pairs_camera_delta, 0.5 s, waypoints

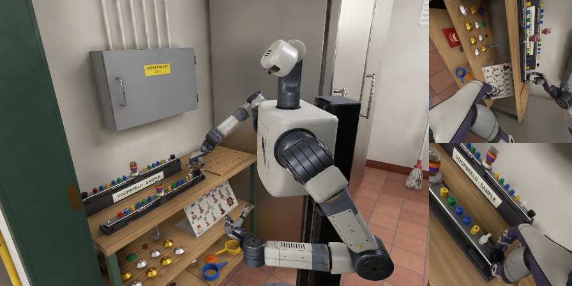R -93 151 1386, 4 94 34, -92 -9 37, 28, tips 15 25 124, 23 68 126, 7 69 125, -10 40 66, -22 39 59. L 90 276 1014, 22 -57 79, 63 -53 -56, 96, tips 15 12 123, 21 -106 124, 4 -106 125, -13 -107 122, -28 -104 102. Base. Camera 662, -4 -94 -34

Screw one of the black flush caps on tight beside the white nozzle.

R: position x=+0 y=+1 z=+2 rotation rx=+0.0 ry=+1.0 rz=+0.4 grip=-9 thumb thumb_x=+0 thumb_y=+5 thumb_z=+0 index index_x=+0 index_y=-6 index_z=+0 middle middle_x=+0 middle_y=-4 middle_z=+0 ring ring_x=+0 ring_y=+0 ring_z=+0 little little_x=+0 little_y=+0 little_z=+0 | L: position x=+0 y=+0 z=+0 | base forward=+0 left=+0 turn_left=+0.0
